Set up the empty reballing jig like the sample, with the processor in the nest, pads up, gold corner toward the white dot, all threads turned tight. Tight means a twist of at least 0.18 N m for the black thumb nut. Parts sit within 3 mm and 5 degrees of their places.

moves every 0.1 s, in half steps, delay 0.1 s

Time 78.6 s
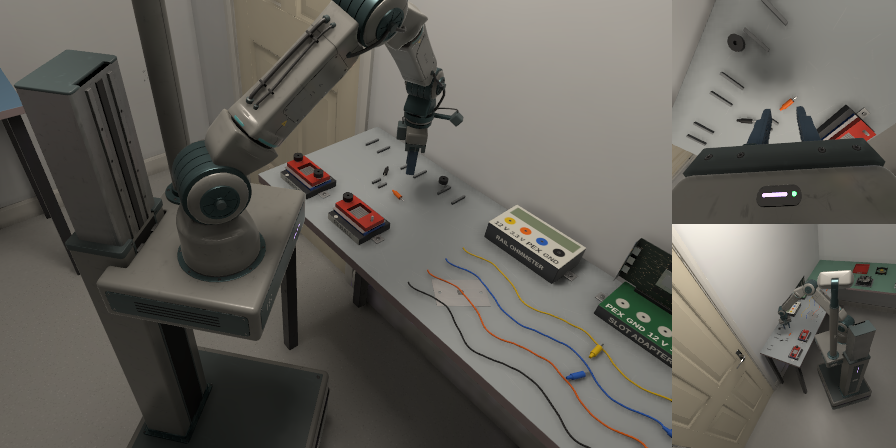C542 R555681507500600500497500400035e516567450

R581500544500390500500e560576497
R581502543502392499500e555580501
R577510540502398499500e547584512
R567522536500408500500e534582522
R541530523499440498500e523562518
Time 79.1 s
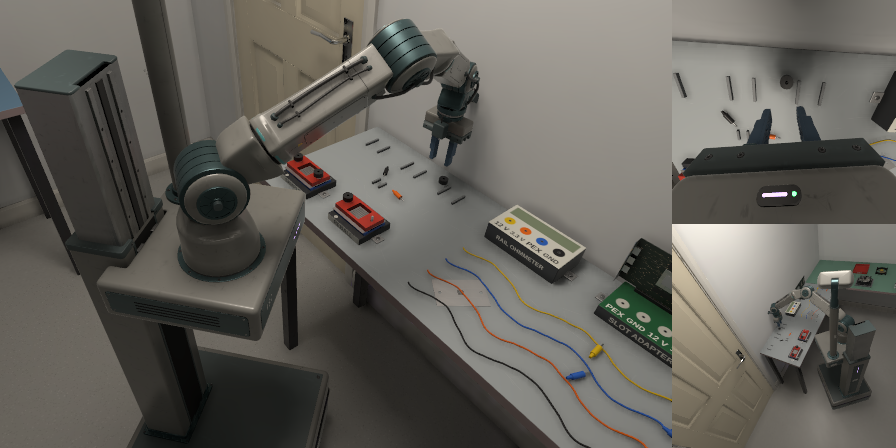C542 R576683517499600500578501438035e531587450

R516530510501474497500
R503518501
hold
R500500500500500500500
hold
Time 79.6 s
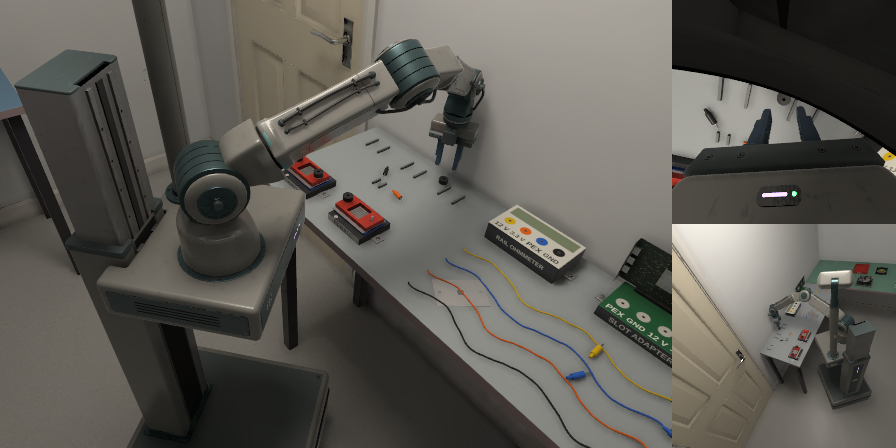C542 R580688520500600500589500454035e534596452

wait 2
R502520504500500500496
R505540506
R505556506
R501556502
R499542498
